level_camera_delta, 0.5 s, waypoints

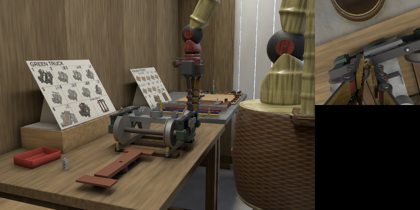R 135 192 1180, 0 100 0, -64 0 -77, 11. Base. Camera 364, 0 16 99, 100 1 0

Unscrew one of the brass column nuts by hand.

R501499501500503500512 B500500500
